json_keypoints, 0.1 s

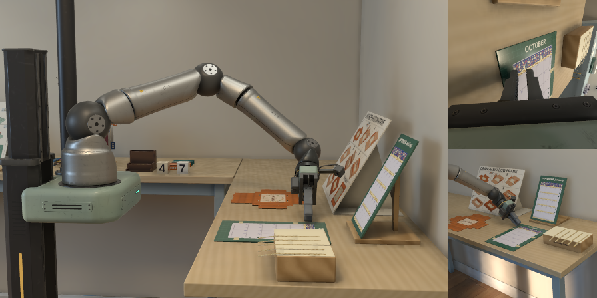R 622 -21 829, -1 -77 -64, -1 -64 77, 13. Camera 545 -1537 1178, -9 99 -12, 100 9 0
{"arm": {"points": [623.8, 71.4, 905.6, 622.5, -10.2, 816.1, 622.3, -31.4, 841.5]}}

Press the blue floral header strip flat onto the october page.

{"arm": {"points": [624.6, 72.3, 909.8, 623.2, -9.3, 820.3, 622.9, -30.4, 845.6]}}
